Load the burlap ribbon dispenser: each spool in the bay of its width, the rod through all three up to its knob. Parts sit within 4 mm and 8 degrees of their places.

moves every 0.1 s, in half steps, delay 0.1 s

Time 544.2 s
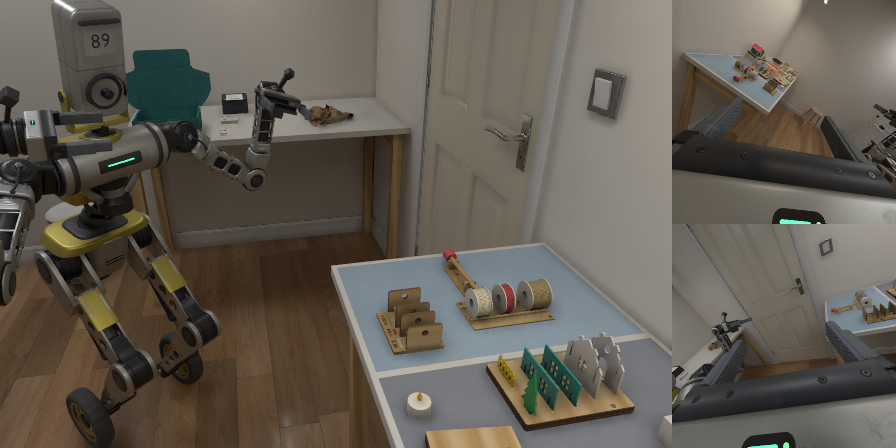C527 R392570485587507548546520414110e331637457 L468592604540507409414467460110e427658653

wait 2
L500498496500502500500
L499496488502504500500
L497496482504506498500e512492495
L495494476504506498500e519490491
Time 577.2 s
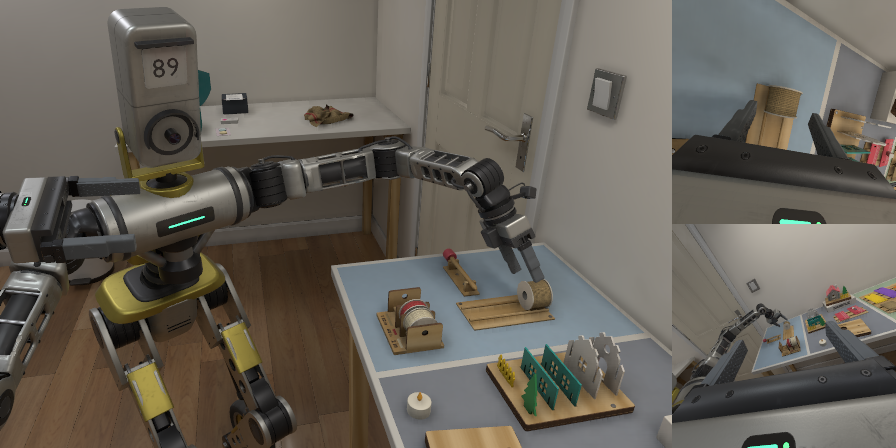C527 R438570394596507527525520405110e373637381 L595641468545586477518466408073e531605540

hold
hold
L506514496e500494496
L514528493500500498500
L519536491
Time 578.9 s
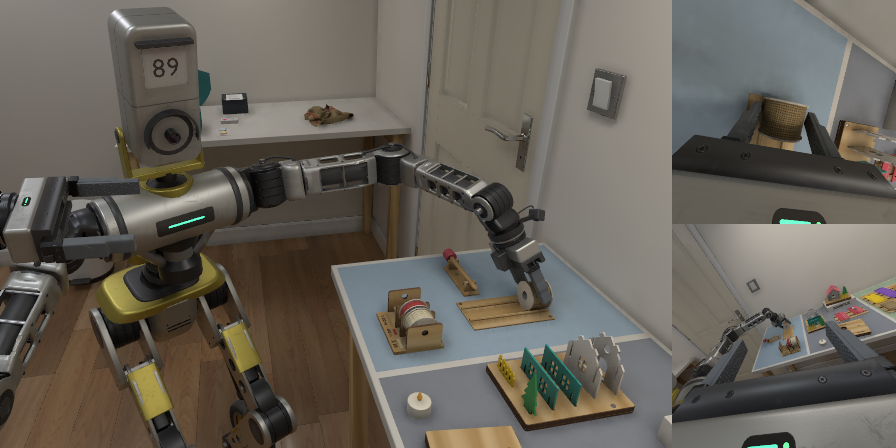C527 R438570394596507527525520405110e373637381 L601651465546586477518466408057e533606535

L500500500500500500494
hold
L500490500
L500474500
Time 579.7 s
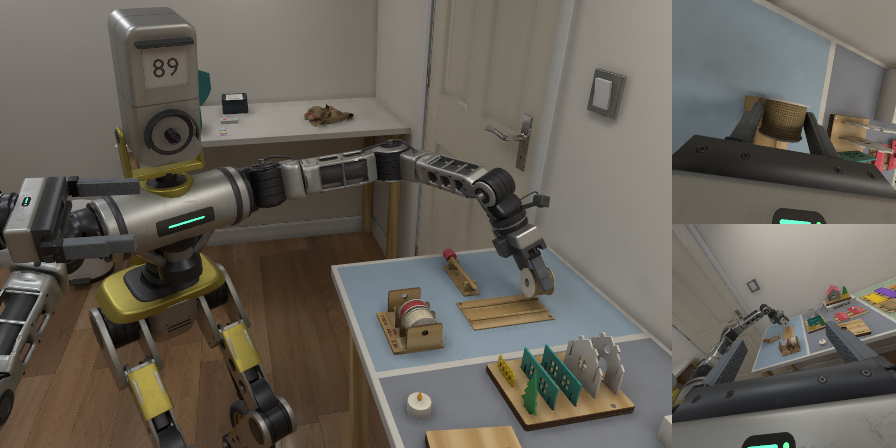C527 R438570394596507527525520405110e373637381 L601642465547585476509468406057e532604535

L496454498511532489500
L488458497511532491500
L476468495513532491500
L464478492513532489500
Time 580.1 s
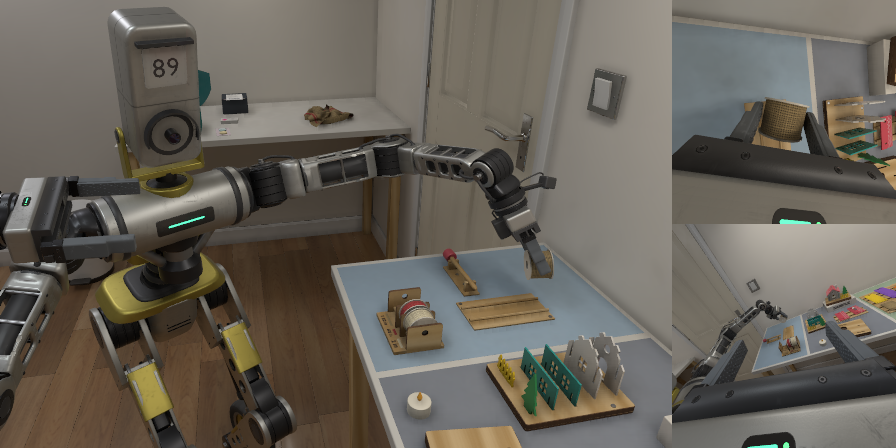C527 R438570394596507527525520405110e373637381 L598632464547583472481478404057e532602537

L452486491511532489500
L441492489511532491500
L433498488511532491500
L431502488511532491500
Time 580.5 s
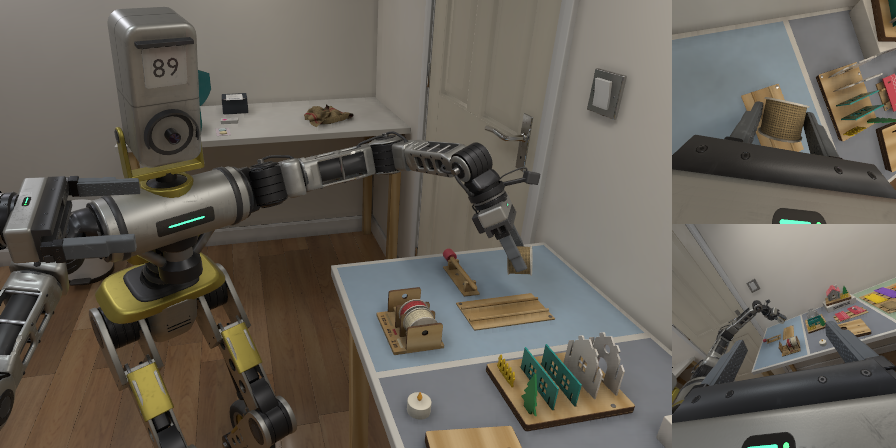C527 R438570394596507527525520405110e373637381 L588630462547582468460487409057e531602542

L431500488511532491500
L431500488513532491500
L431500488513532489500e493494516
L433500488511532489500
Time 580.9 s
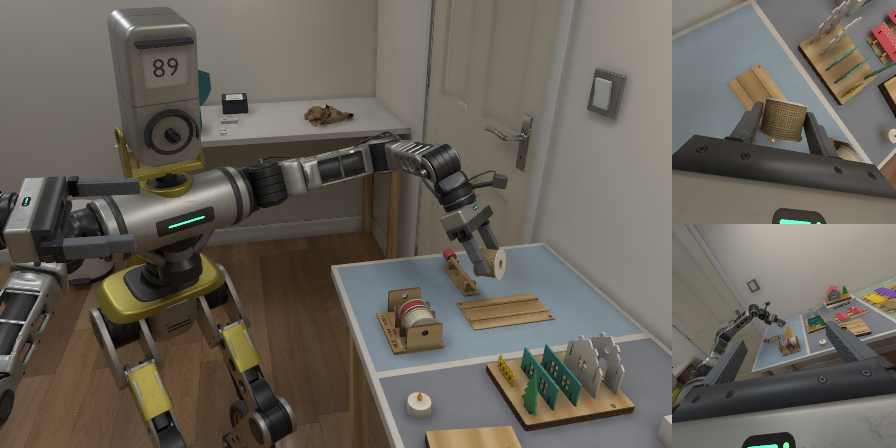C527 R438570394596507527525520405110e373637381 L572630460545581464439499421057e529604547

L433500486511532491500
L433502486513532491500
L431500488513532491500
L431498488511532491500
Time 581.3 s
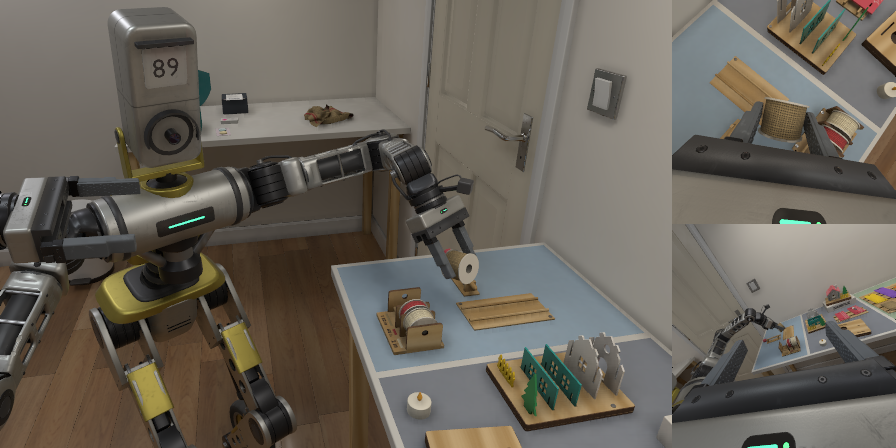C527 R438570394596507527525520405110e373637381 L558630457543581460422511439057e528603549

L431500488511532491500
L433502488513532491500
L439508488513532491500
L446514491511530491500
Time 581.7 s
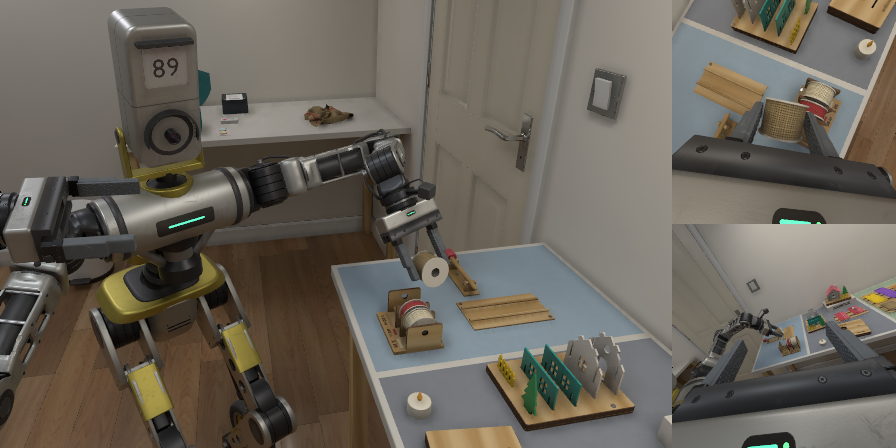C527 R438570394596507527525520405110e373637381 L543631455539581457411522460057e528602548

L460520494508524492500
L478520495504516494500
L492516498502510498500
L498510500502506500500
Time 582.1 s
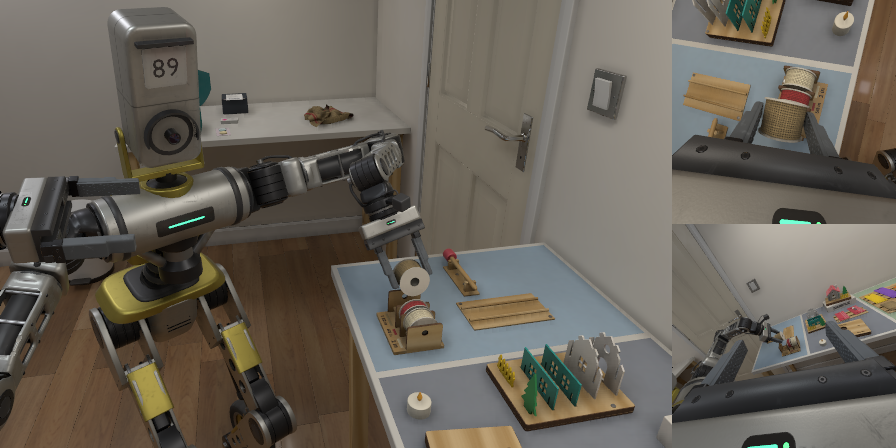C527 R438570394596507527525520405110e373637381 L535635453537582455407529476057e529603547

hold
hold
L500500500
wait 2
L500510502
L500518506
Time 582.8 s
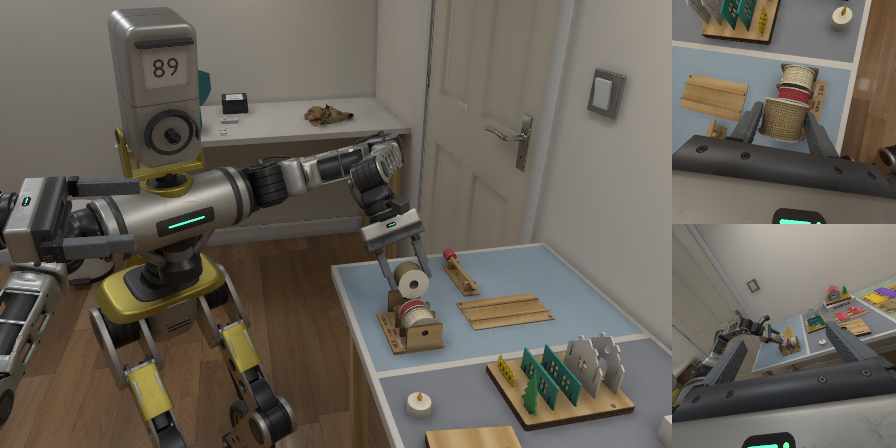C527 R438570394596507527525520405110e373637381 L535636453536582455407529478057e529603548

L498514508
L497508510
L498508506502500500500
L500510502
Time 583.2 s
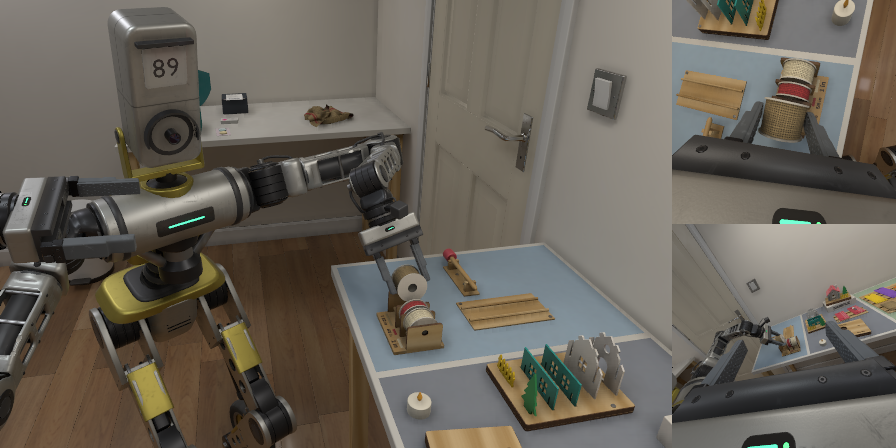C527 R438570394596507527525520405110e373637381 L535638455536582455407529478057e528605550

L500516500508500500500
L500520498512500503500
L500524498516500503500
L502526498516500503500e508488472
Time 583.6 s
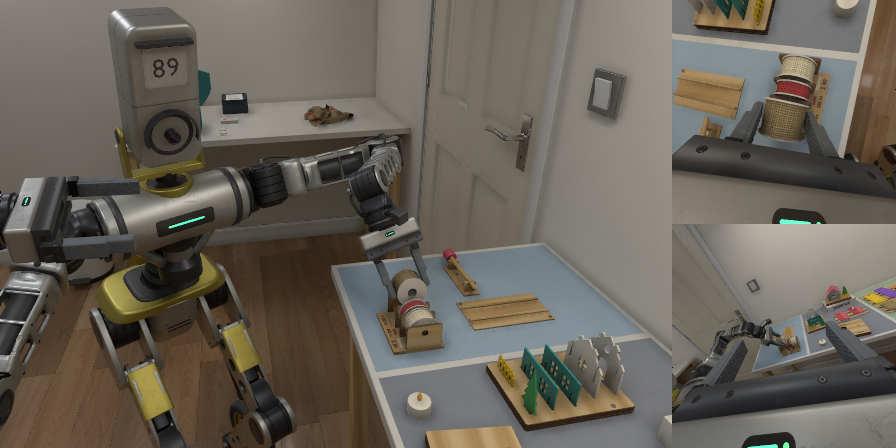C527 R438570394596507527525520405110e373637381 L535641454535584459407529479057e529604547

L500526498510500503500
L500524498504500500500
L500522500
L500518500
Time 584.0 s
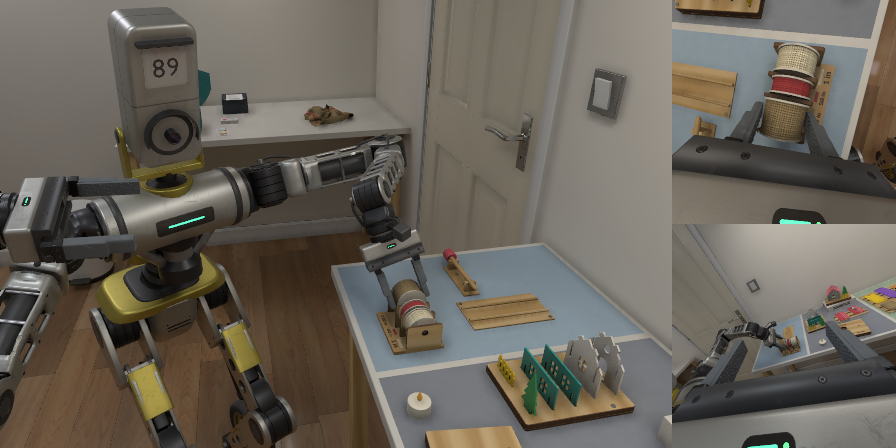C527 R438570394596507527525520405110e373637381 L535647454534587466406529481057e530603543

hold
hold
L500500500
hold
L500500500500500500516
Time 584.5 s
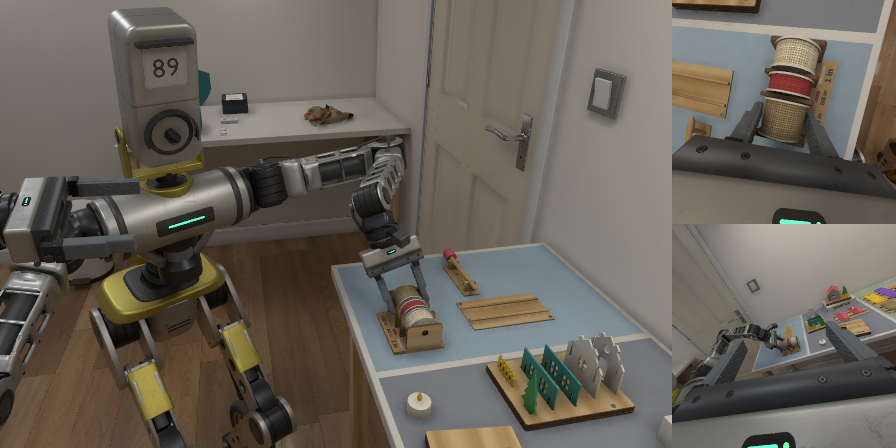C527 R438570394596507527525520405110e373637381 L535649454534587465406530481057e530604543

hold
hold
hold
L500498502
L494484508
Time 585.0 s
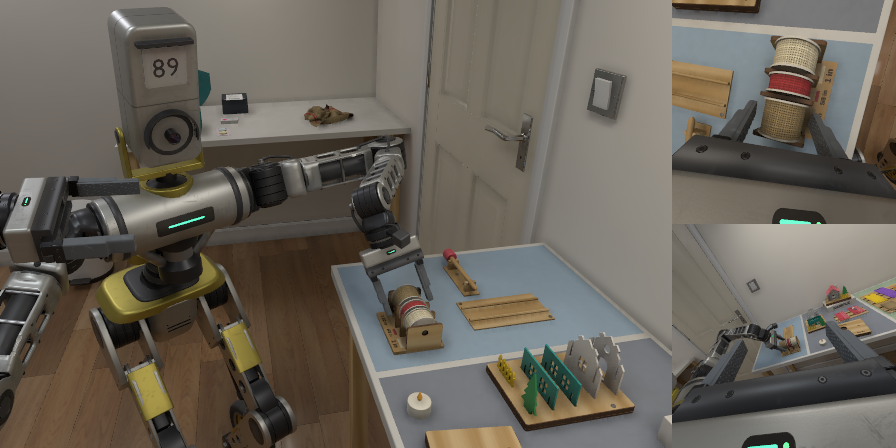C527 R438570394596507527525520405110e373637381 L535649454534587465406530481073e530604544

L487464513
L485438521
L490422531500500502494
L511440555498500502500
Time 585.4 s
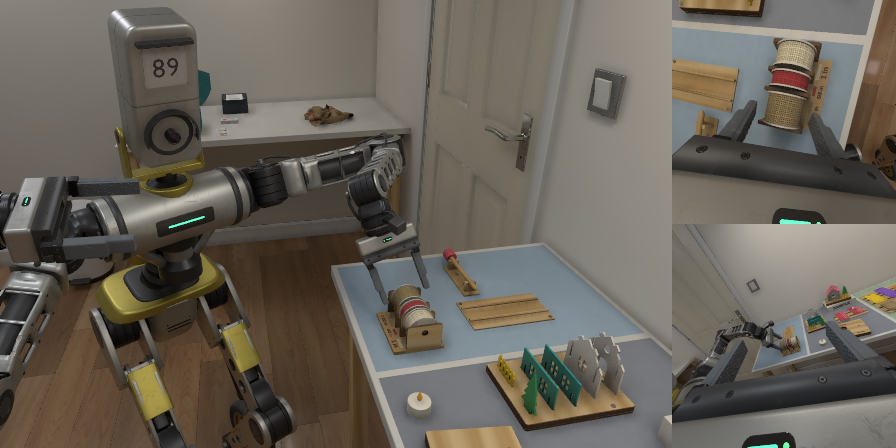C527 R438570394596507527525520405110e373637381 L533642457534587465406530481073e529603546

L535470580496500504494
L549494593496502506500
L551504595496502504494
L553510595498500504500
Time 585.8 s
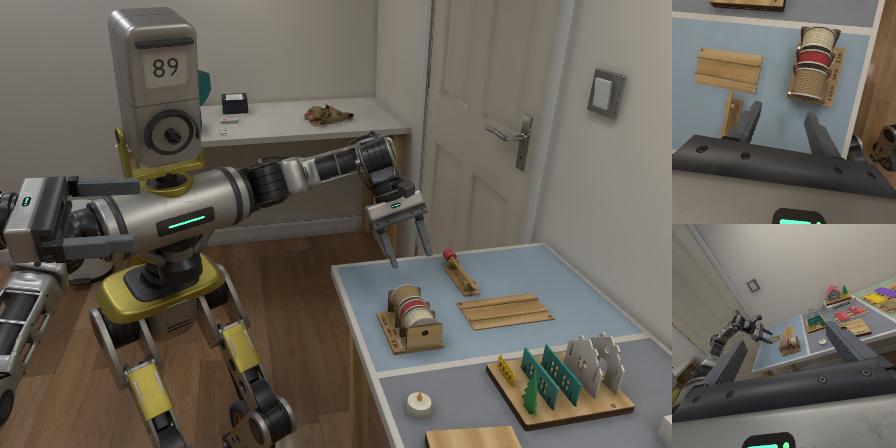C527 R438570394596507527525520405110e373637381 L539633472532587463405526481061e523608561

L555510595498500506494e444548563
L555508595496500506500e449546549
L553508593496500504494e454540539
L551510589498500504500e462532528
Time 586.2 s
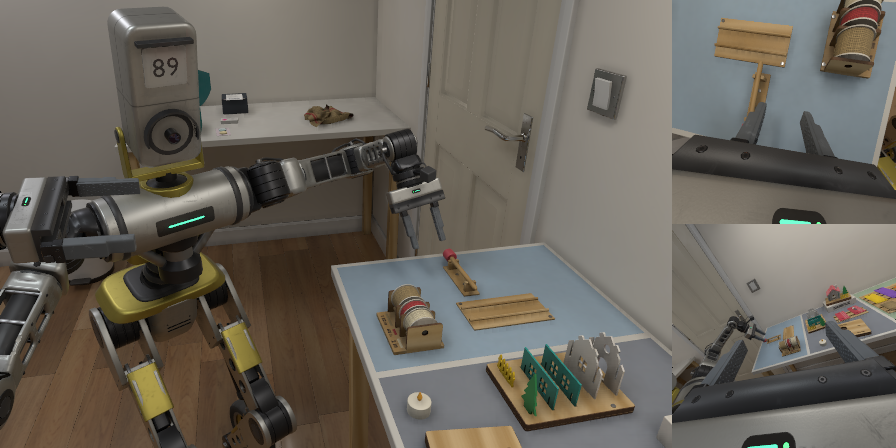C527 R438570394596507527525520405110e373637381 L552635496528587459404522481043e509621577

L547514581498500504495
L537518554498500502500
L524520527
L514514509500500500500
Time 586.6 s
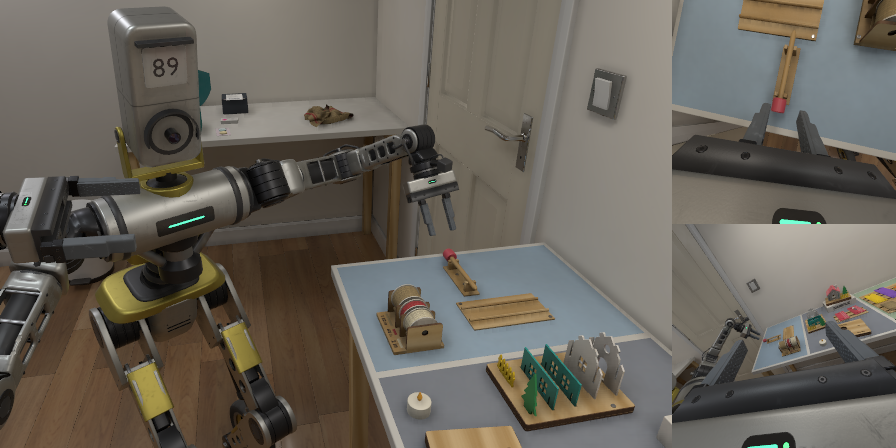C527 R438570394596507527525520405110e373637381 L561638509526587457404519481038e504624580

L506506502
hold
hold
L504518494
